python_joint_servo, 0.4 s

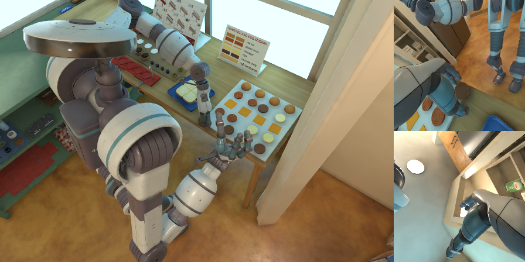R joints -14 13 2 139 32 66 58, 280 -288 1309, 24 34 91, -17 -91 38, 119, tips 21 -14 152, 30 130 154, 6 130 154. L joints 94 44 -114 116 101 -42 -56, 439 50 882, 3 5 -100, 43 90 5, 77, tips 21 -9 153, 34 -108 155, 9 -106 155. Torso joints 547. Base. Camera -77 -603 1998, 32 45 -83, 77 -64 -5
right.servo_j([-0.250, 0.222, 0.042, 2.429, 0.554, 1.152, 1.015])
right.gripper.move(0.119)
right.move_thumb(0.021, -0.014, 0.152)
right.move_index(0.030, 0.130, 0.154)
right.move_middle(0.006, 0.130, 0.154)
left.servo_j([1.647, 0.765, -1.997, 2.032, 1.756, -0.739, -0.971])
left.gripper.move(0.077)
left.move_thumb(0.021, -0.009, 0.153)
left.move_index(0.034, -0.108, 0.155)
left.move_middle(0.009, -0.106, 0.155)
torso.move(0.547)
base.move(0.000, 0.000, 0.000)

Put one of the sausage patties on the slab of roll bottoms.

right.servo_j([-0.251, 0.222, 0.041, 2.430, 0.552, 1.152, 1.014])
right.move_middle(0.006, 0.130, 0.155)
left.servo_j([1.599, 0.708, -1.950, 1.937, 1.927, -0.911, -1.358])
left.gripper.move(0.067)
left.move_thumb(0.021, -0.015, 0.153)
left.move_index(0.034, -0.102, 0.155)
left.move_middle(0.009, -0.101, 0.155)
